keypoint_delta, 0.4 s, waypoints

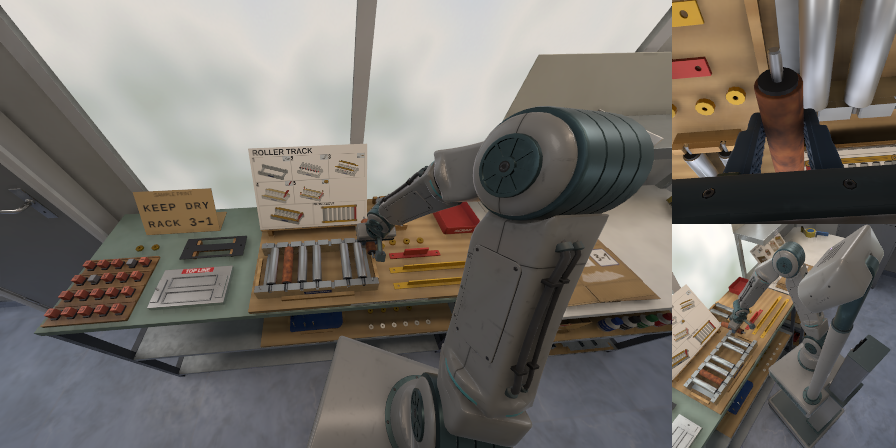R 115 606 466, -3 94 35, -100 0 -8, 31. Base. Head 18 48. Camera 733, 0 74 67, 100 0 0

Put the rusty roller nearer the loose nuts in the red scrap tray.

R637500569471500499532500504 B500500500
